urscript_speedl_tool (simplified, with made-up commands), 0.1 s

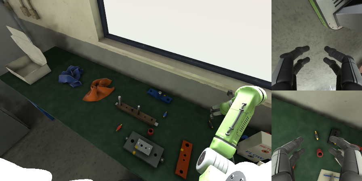R 484 641 355, 13 97 20, 98 -9 -18, 71, tips 19 -43 147, 18 43 146, -18 44 146, -18 -43 147. L -366 1071 -131, 0 95 -31, 78 -20 -60, 39, tips 18 28 147, 18 -28 146, -18 -28 146, -18 28 147. Base. Head 0 50. Camera 1646, 0 77 64, 100 0 0

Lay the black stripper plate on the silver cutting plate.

right: speedl(in_tool([-0.016, 0.167, 0.172, 0.13, -0.40, 0.52]), a=5)
right: rq_move(113)
right: set_thumb([0.000, 0.000, 0.000])
right: set_index([0.000, 0.000, 0.000])
right: set_middle([0.000, 0.000, 0.000])
right: set_ring([0.000, 0.000, 0.000])
left: speedl(in_tool([0.000, 0.000, 0.000, 0.00, 0.00, 0.00]), a=5)
left: rq_move(174)
left: set_thumb([0.000, 0.000, 0.000])
left: set_index([0.000, 0.000, 0.000])
left: set_middle([0.000, 0.000, 0.000])
left: set_ring([0.000, 0.000, 0.000])
set_base([0.000, 0.000, 0.00])
set_head([0.00, 0.00])
